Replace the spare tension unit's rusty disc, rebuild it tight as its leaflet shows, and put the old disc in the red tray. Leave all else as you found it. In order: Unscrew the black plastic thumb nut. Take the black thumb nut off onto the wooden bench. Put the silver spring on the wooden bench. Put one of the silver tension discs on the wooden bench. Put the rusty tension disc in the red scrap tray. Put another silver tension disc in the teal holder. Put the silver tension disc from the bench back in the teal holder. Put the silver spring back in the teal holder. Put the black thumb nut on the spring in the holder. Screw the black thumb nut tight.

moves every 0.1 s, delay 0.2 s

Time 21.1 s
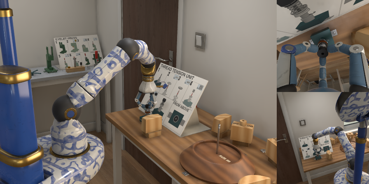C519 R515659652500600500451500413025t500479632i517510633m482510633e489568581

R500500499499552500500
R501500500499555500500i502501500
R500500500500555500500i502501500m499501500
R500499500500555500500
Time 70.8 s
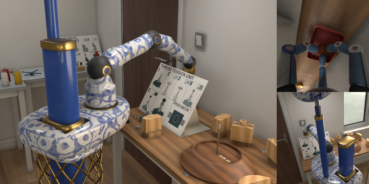C519 R576674704500600500594500535022t500480633i517509633m484508633e518573663

hold
hold
Rt500502498i497497497m502499498
R499499500500499500500t500501499i499499499m501499499
R499499500500498500500t500499500i500501500m499500500
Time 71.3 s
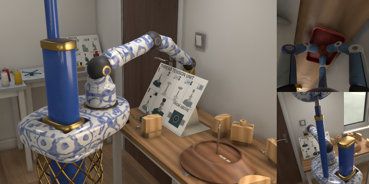C519 R576676705500600500594500535022t500480633i517509633m484508633e518574663

R500499500500498500500t500499500i501501500m499501500
R500500500500498500500t500498500i502502500m498501500
R500499500t500494500i506504500m493504500
R500494499t500495500m493505500
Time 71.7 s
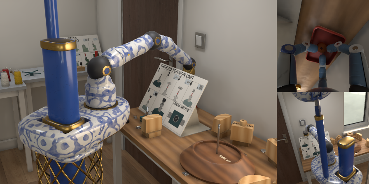C519 R576676705500600500593500538024t500479632i517509633m484508633e518573663

R500489499500502500500
R500488500500503500500m498502500
R500490500
R500495500500501500500
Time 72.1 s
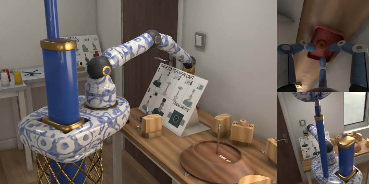C519 R576672705500600501593500536037t500473632i523513633m477513633e517571662

hold
hold
R504495491500500501500
R508490481501499501500
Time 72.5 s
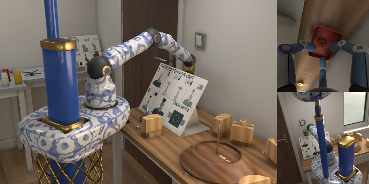C519 R576671705500600500594500535037t500473632i523513633m477513633e517570662

R513486471502498502500
R515484465502498502500
R516482462502498502500
R516482462502498502500
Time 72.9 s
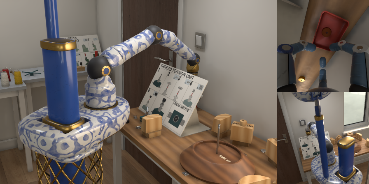C519 R579666695498600502593501537037t500473632i523513633m477513633e519566657

R517482461502498503500
R518482461502498503500
R517482462502498502500
R517482462502498502500
